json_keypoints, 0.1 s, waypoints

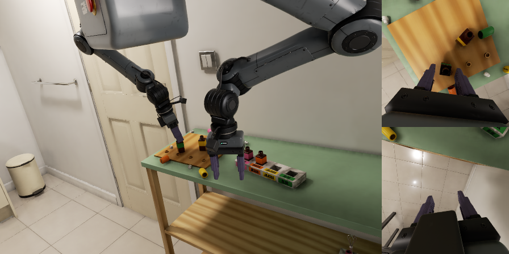R 151 -120 123, 0 0 -100, 71 -71 0, 60. L 214 327 80, 25 -6 -97, -24 -97 0, 48. Base. Camera -231 -683 538, 42 83 -36, 86 -50 -14
{"right": {"points": [150.8, -120.1, 243.0, 122.3, -91.7, 123.1, 178.8, -148.2, 122.9]}, "left": {"points": [184.4, 334.2, 196.4, 206.2, 293.9, 80.4, 222.8, 359.9, 80.6]}, "base": [0.0, 0.0, 0.000]}

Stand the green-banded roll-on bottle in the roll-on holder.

{"right": {"points": [151.0, -120.6, 242.9, 122.4, -92.1, 123.1, 179.0, -148.7, 122.8]}, "left": {"points": [183.6, 332.8, 178.8, 206.0, 292.8, 62.8, 222.2, 358.9, 63.1]}}
